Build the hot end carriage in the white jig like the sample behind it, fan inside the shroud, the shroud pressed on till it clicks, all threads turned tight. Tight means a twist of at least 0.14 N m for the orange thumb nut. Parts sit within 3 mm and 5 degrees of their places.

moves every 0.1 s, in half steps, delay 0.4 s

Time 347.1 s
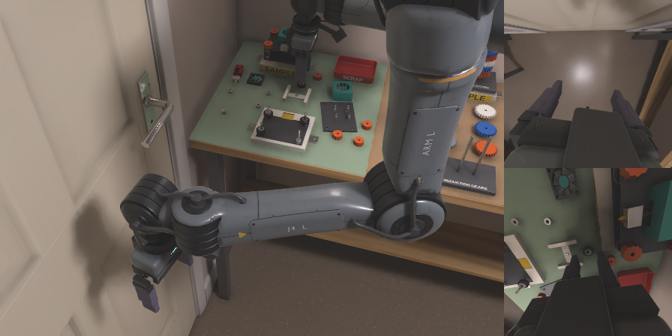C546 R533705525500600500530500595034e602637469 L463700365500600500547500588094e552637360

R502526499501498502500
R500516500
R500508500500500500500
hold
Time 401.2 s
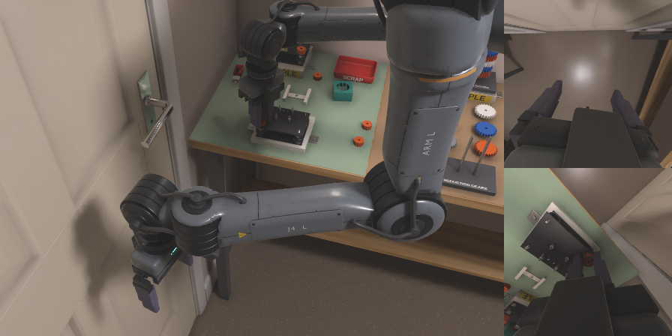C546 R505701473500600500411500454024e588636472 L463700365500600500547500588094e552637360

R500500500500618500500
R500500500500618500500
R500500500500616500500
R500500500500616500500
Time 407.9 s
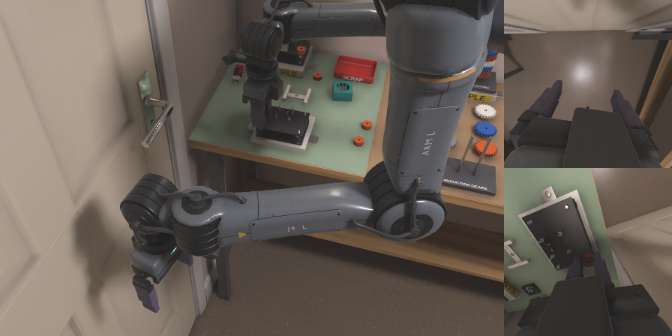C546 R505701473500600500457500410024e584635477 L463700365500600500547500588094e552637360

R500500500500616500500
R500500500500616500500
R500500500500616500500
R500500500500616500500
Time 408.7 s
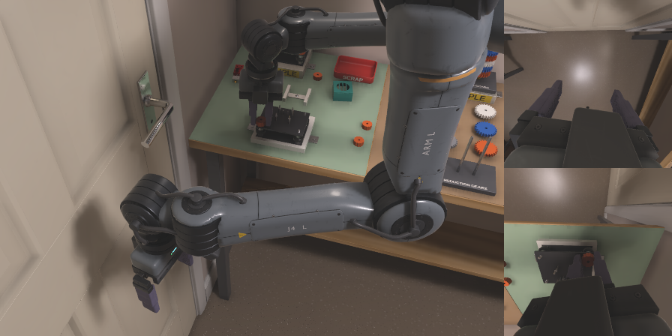C546 R505701473500600500405500530024e593637470 L463700365500600500547500588094e552637360

R502500499500618500500
R502500499500618500500
R500500500502616499500
R500500500502616499500
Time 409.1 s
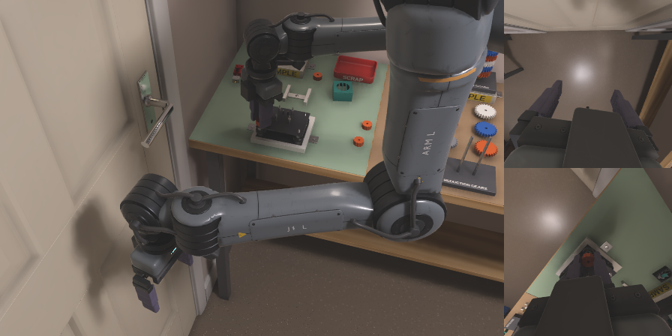C546 R505701473500600500463500593024e595637468 L463700365500600500547500588094e552637360

R500500500500616500500
R500500500500616500500
R500500500500616500500
R500500500500616500500
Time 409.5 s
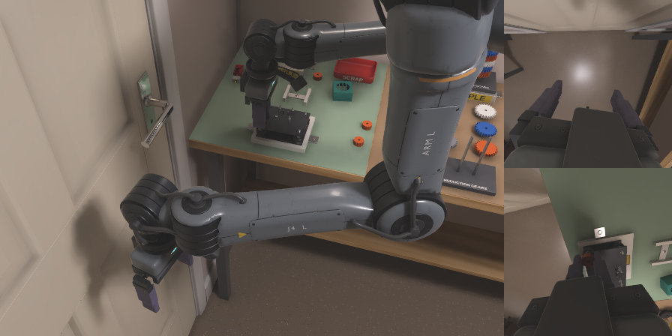C546 R505701473500600500550500587024e594637468 L463700365500600500547500588094e552637360

R500500500500616500500
R498500501500618500500e465494480
R498500501500618500500
R499500498500616500500e472494481
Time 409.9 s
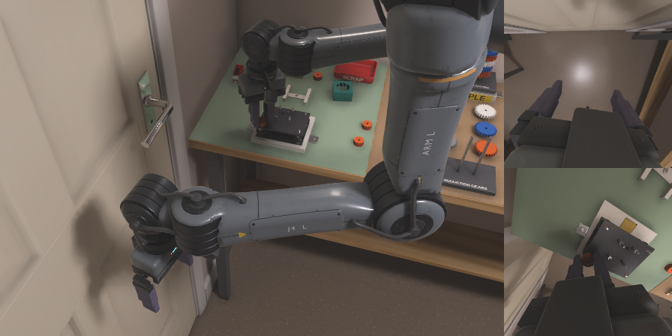C546 R505701473500600500599500515024e591637466 L463700365500600500547500588094e552637360

R499500498500616500500e485496492
R500500500500616500500e496498497
R500500500500616500500e501500502
R500500500500614500500e500500500
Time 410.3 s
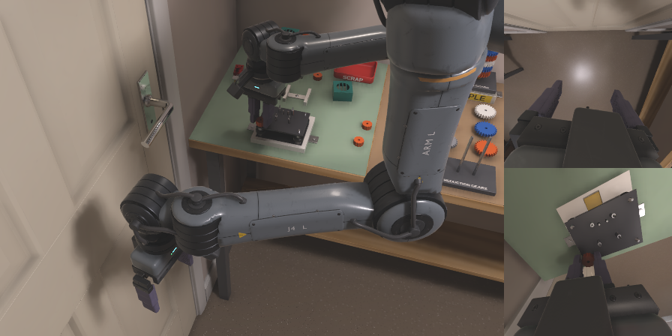C546 R505701473500600500573500432024e584635462 L463700365500600500547500588094e552637360

R500500500500598500500e497500499
R500500500500576500510e497500499
R500500500500542500507
hold
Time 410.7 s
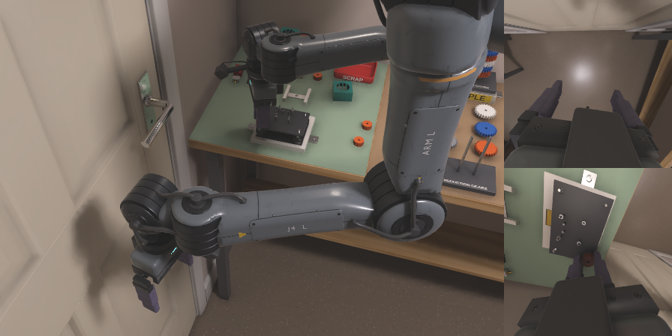C546 R505701473500600500494500400024e583635461 L463700365500600500547500588094e552637360

hold
R500500500500500500500
hold
R500500500500494500500
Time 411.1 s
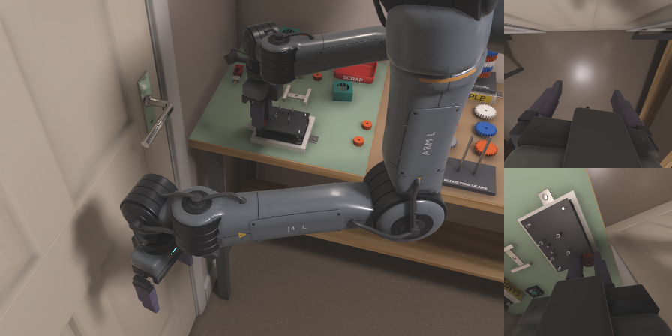C546 R505701473500600500450500413024e583635461 L463700365500600500547500588094e552637360

R500500500500470500500
R500500500500440500500
R500500500500412500500
R500500500500392500500
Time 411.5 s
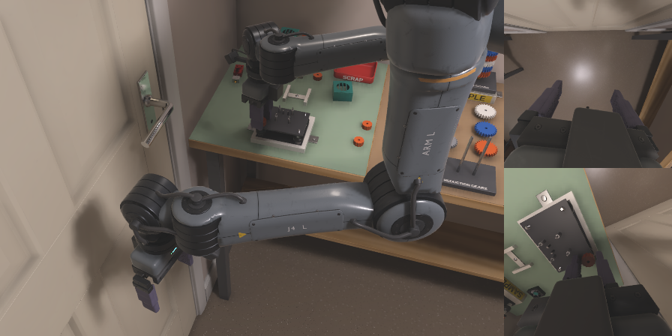C546 R505701473500600500450500413031e583635461 L463700365500600500547500588094e552637360

R500500500500386500500
R501500502498384501500
R501500502498384501500
R500500500500384500500
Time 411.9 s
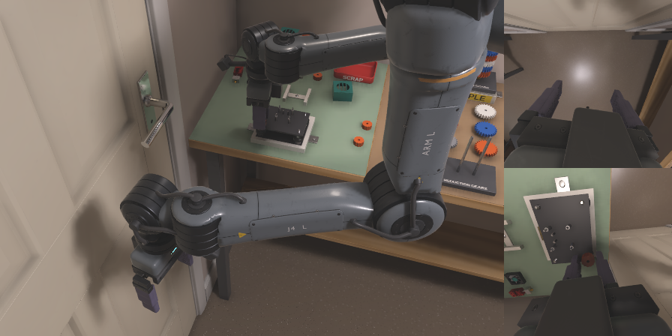C546 R505701473500600500501500400031e588636465 L463700365500600500547500588094e552637360

R500500500500384500500
R500500500500384500500
R499500498500382500500
R499500498500382500500
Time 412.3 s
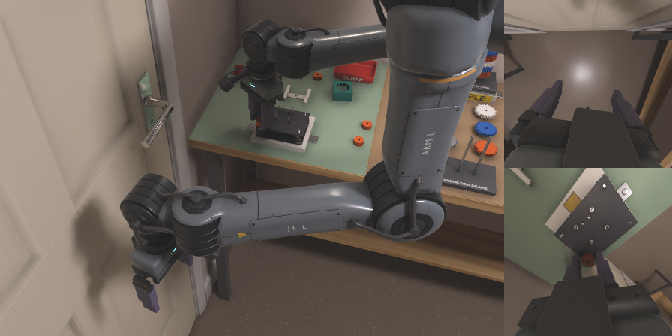C546 R505701473500600500578500438031e592637467 L463700365500600500547500588094e552637360

R500500500497384499500
R501500502499384498500
R500500500500384500500
R500500500500384500500
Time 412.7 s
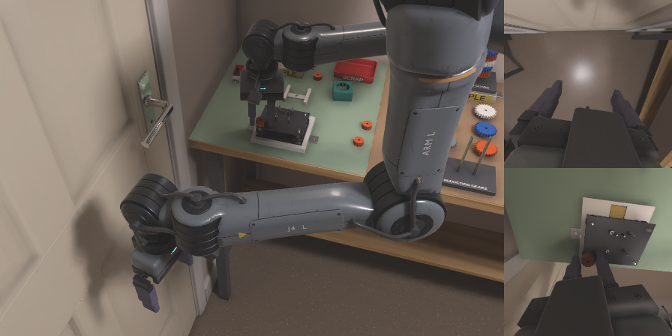C546 R505701473500600501597500523031e595637469 L463700365500600500547500588094e552637360

R500500500500384500500
R498500501500384500500e480498508
R500500500499384498500
R500498500499384498500
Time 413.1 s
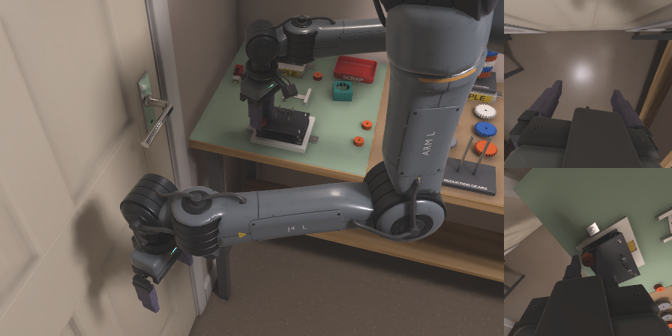C546 R505701473500600500543500590031e595637470 L463700365500600500547500588094e552637360

R499500498497382499500
R499500498498382501500
R500500500500384500500
R502500499502384499500
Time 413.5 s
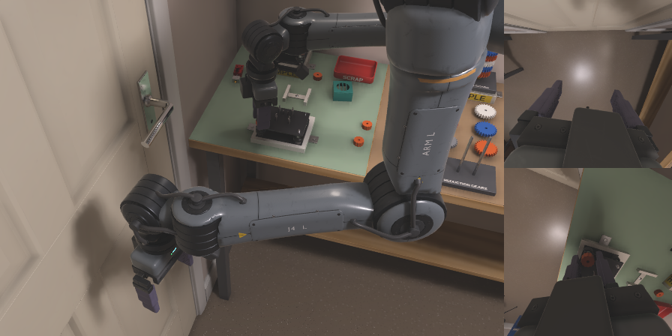C546 R505701474500600501457499590031e590637472 L463700365500600500547500588094e552637360

R500500500499384498500e485494515
R500500500499384498500e496498500
R501502497500384500500e498500501
R500500500500386500500e500502500
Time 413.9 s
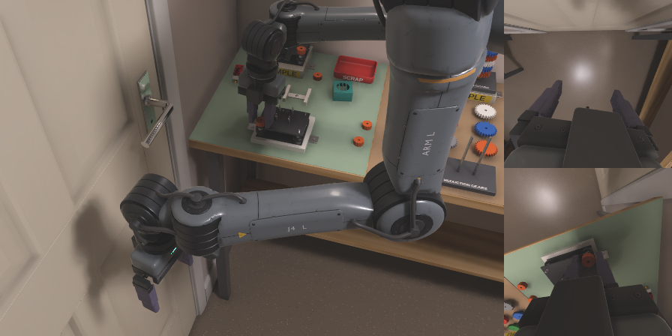C546 R505701473500600500403500523031e585635477 L463700365500600500547500588094e552637360

R499498503500402500500e501500497
R500500500500426500489e502500499
R500500500500458500500
hold
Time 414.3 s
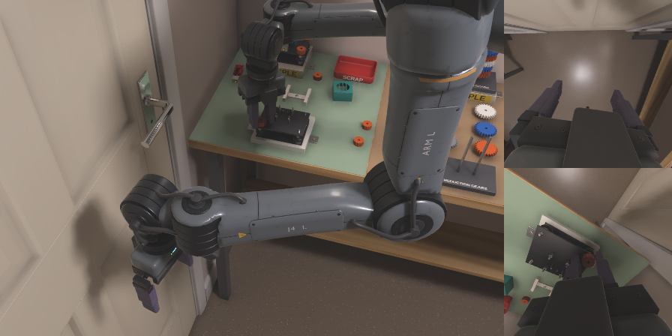C546 R505701473500600500421500439031e584635477 L463700365500600500547500588094e552637360

hold
hold
hold
R500500500500500500494
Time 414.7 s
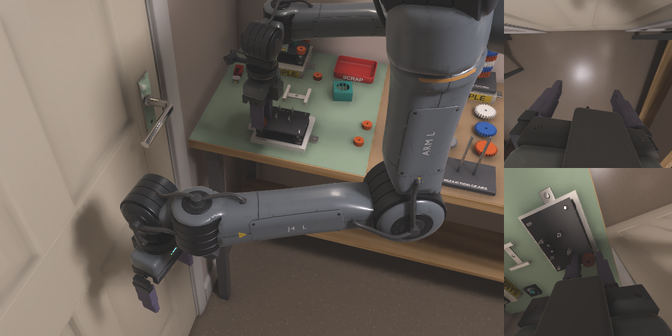C546 R505701473500600500457500410027e584635477 L463700365500600500547500588094e552637360

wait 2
R500500500500530500500
R500502500500564500500
R500502500500590500500
R500502500500608500500
R500502500500616500500
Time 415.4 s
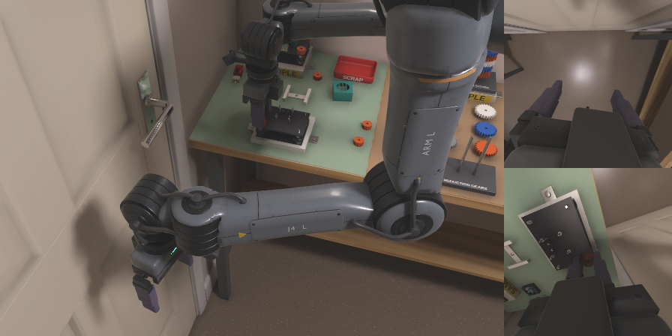C546 R505701473500600500449500414024e584635476 L463700365500600500547500588094e552637360

R500502500500618500500
R500502500500618500500
R500502500500616500500
R500502500500616500500
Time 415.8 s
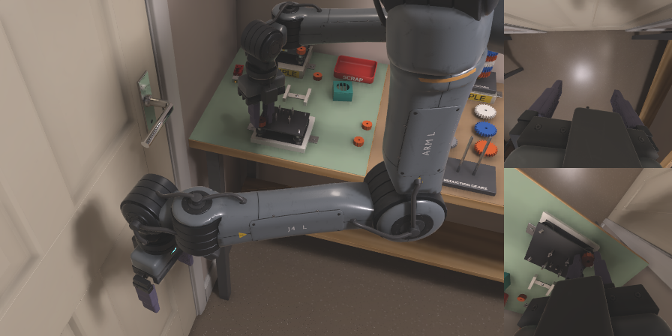C546 R505701473500600500403500474024e590636472 L463700365500600500547500588094e552637360

R500502500500618500500
R500502500500618500500
R500502500500616500500
R500502500500616500500
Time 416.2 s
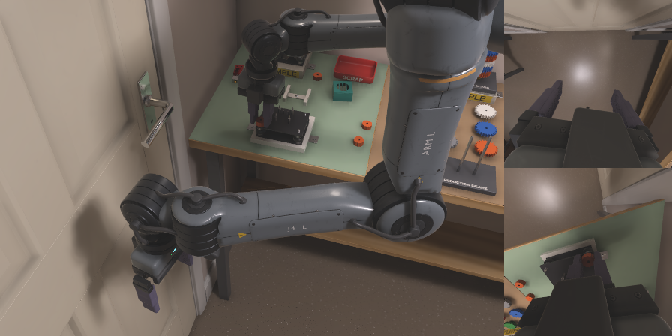C546 R505701473500600500413500550024e593637470 L463700365500600500547500588094e552637360

R500502500500616500500
R500502500500616500500
R502502499500616500500
R502502499500618500500
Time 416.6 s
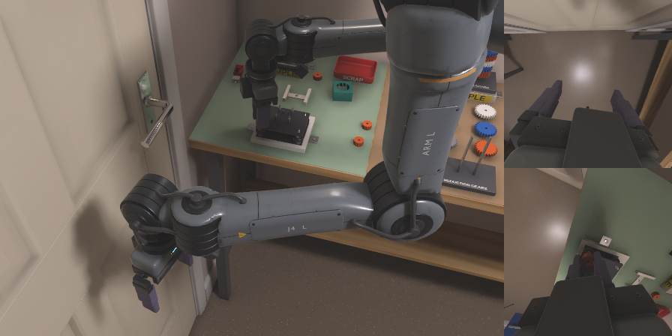C546 R505701473500600500496500600024e595637468 L463700365500600500547500588094e552637360

R499502498500618500500
R499502498500616500500
R499502498500616500500
R500502500500616500500e469494485
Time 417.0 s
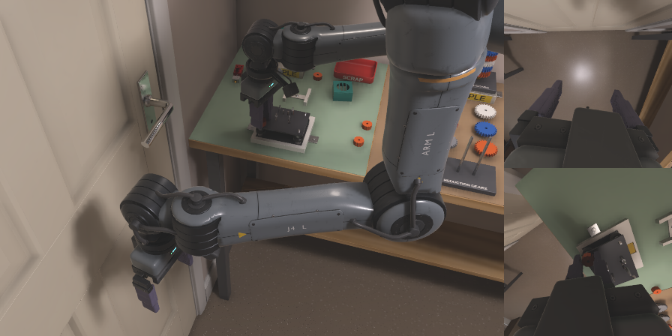C546 R505701474500600500568500574024e594637468 L463700365500600500547500588094e552637360

R500502500500616500500
R499502498500616500500
R499502498500616500500e474494480
R499502498500618500500e485496488
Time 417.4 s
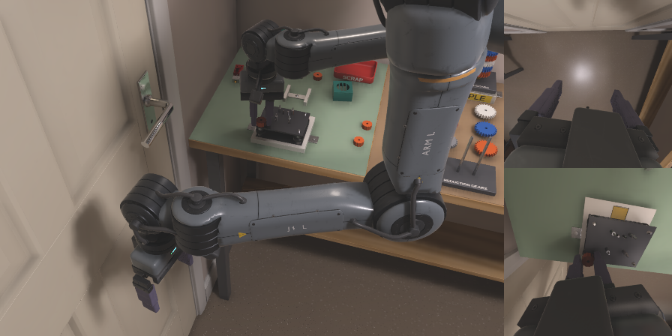C546 R505701474500600500598500482024e589636465 L463700365500600500547500588094e552637360

R500502500500618500500e495498496
R500502500500616500500e500498500
R500502500500612500500e503500501
R500502500500598500500e499498498
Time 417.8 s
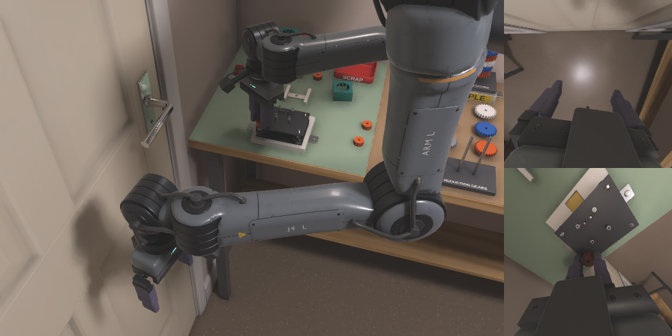C546 R505701473500600500547500412024e583635461 L463700365500600500547500588094e552637360

R500502500500574500510e495498496
R500502500500542500507
hold
hold
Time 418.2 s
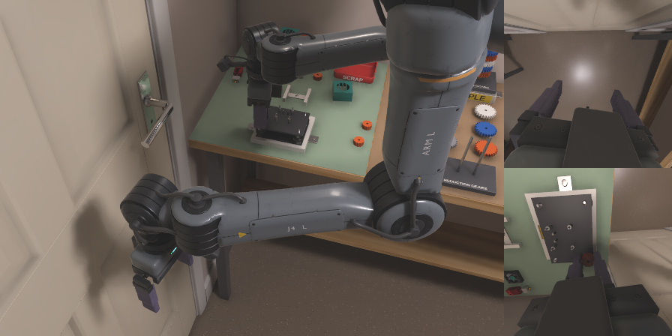C546 R505701473500600500467500406024e583635461 L463700365500600500547500588094e552637360

hold
hold
R500498500500494500500
R500498500500470500500
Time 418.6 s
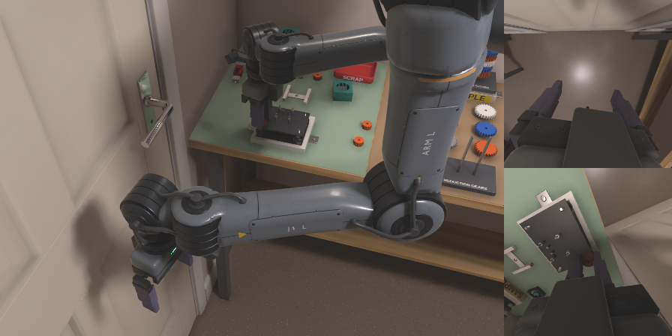C546 R505701473500600500449500414031e583635460 L463700365500600500547500588094e552637360

R498500501500440500500
R500500500500412500500
R500500500500392500500
R500500500500384500500
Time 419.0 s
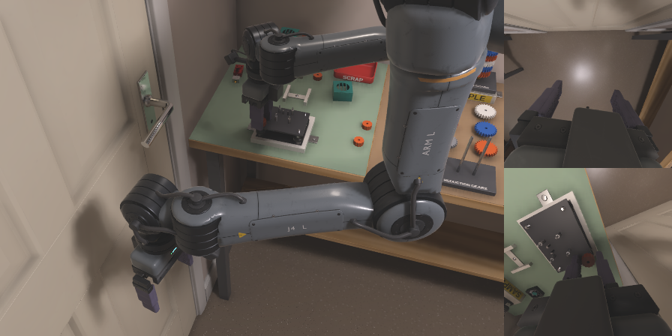C546 R505701473500600500458500409031e584635461 L463700365500600500547500588094e552637360

R500500500498384501500
R500500500498384501500
R500500500500384500500
R500500500500384500500
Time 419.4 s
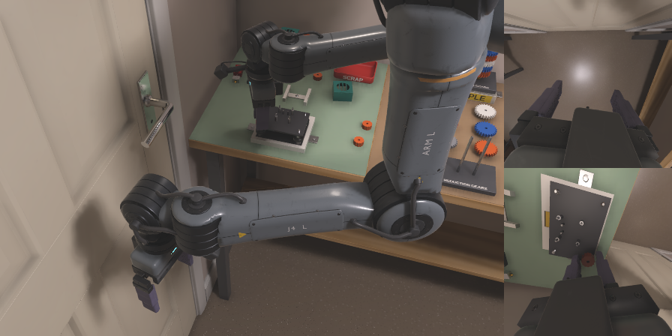C546 R505701473500600501534501406031e589636466 L463700365500600500547500588094e552637360

R500500500500384500500
R500500500498384501500
R500500500497384499500
R500500500500384500500
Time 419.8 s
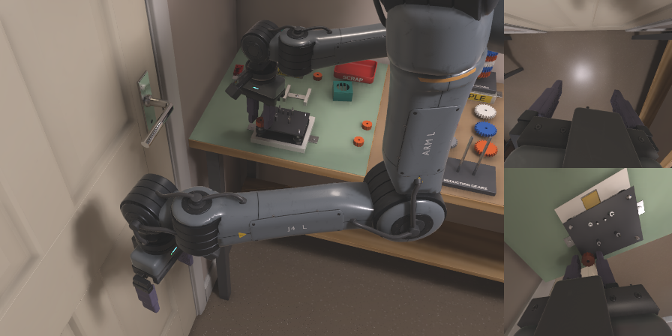C546 R505701473500600501595500467031e593637468 L463700365500600500547500588094e552637360

R500500500500384500500
R500500500500384500500
R498498501500384500500
R500500500500382500500
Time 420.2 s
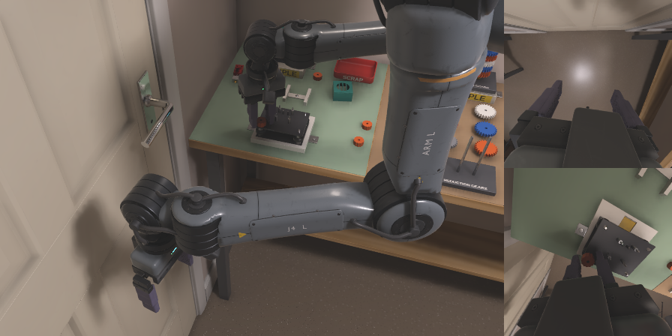C546 R505701473500600500585500553031e595637469 L463700365500600500547500588094e552637360

R500500500499384498500e481498510
R500500500499384498500
R498500501500384500500
R501502497500382500500
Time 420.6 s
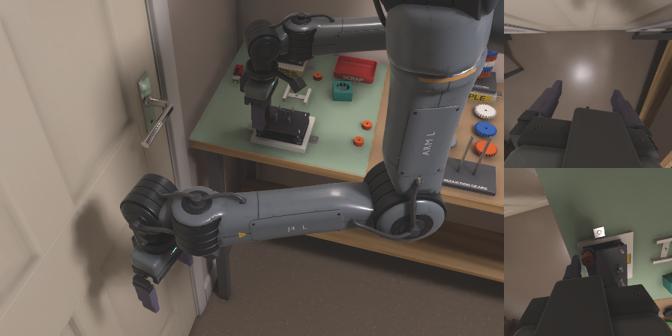C546 R505701473500600500511500599031e594637470 L463700365500600500547500588094e552637360

R502500499499384498500
R500500500499384498500
R500500500500384500500
R501500502500384500500e485496515
